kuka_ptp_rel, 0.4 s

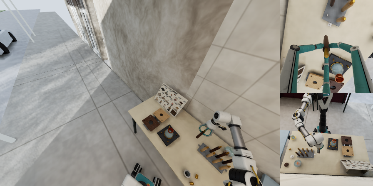R joints 84 40 -70 57 -104 100 45, 674 -311 237, 0 0 -100, -86 51 0, 16, tips 0 -14 198, 12 7 199, -13 8 198. Torso joints 401. Base. Camera 61 30 1147, 60 36 -71, 50 -87 -1

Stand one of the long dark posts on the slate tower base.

PTP_REL {A1 1.81, A2 -6.40, A3 0.16, A4 2.95, A5 0.93, A6 2.78, A7 9.40}
GRIP(1.1)
